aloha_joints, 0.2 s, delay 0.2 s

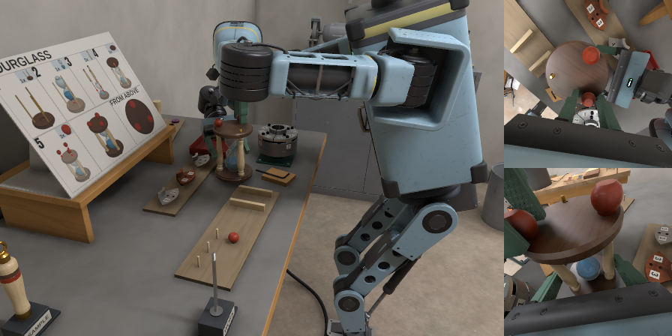R joints 88 8 -85 60 -46 70 -90, 457 105 71, -50 72 -48, 82 57 0, 88. L joints 115 27 -91 108 -85 90 -67, 433 79 172, 1 -1 -100, 54 -84 1, 34. Torso joints 460. Base. Camera 198 1089 559, 17 -87 -47, -98 -20 1
[2.008, 0.480, -1.583, 1.889, -1.488, 1.566, -1.164, 0.31, 1.544, 0.138, -1.492, 1.048, -0.809, 1.222, -1.563, 0.80, 0.460, 0.000, 0.000, 0.000]

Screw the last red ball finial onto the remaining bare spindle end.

[2.050, 0.501, -1.544, 1.894, -1.434, 1.612, -1.176, 0.31, 1.544, 0.137, -1.492, 1.045, -0.808, 1.225, -1.563, 0.73, 0.460, 0.000, 0.000, 0.000]
